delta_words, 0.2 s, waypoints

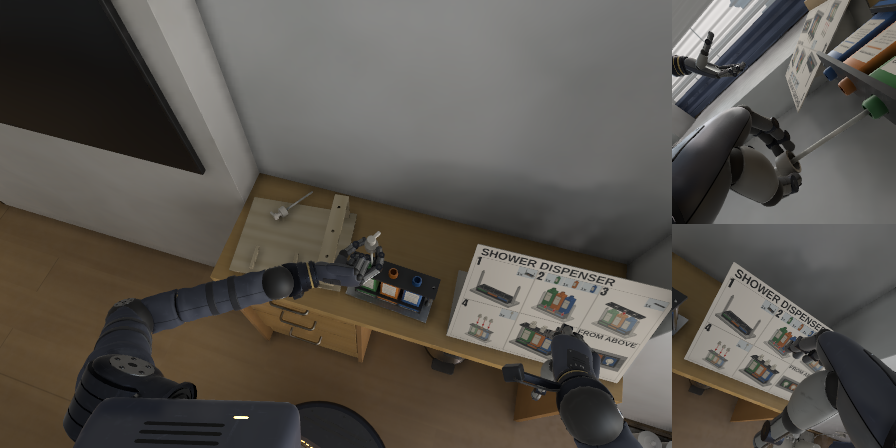R 335 852 144, 0 100 0, 42 0 91, 96, tips 15 -12 123, 21 106 124, 4 106 125, -13 107 122, -28 104 102. L 27 912 410, 64 0 77, -77 -2 64, 25, tips 15 -25 124, 24 -65 125, 6 -65 125, -10 -42 56, -22 -42 51. Base. Camera 1995, -5 89 46, 100 6 0

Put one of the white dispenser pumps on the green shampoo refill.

R right 0 L down 23 tipaway 0 close 15t501485496i499507498m499507497r500500500l500500500 B500500500
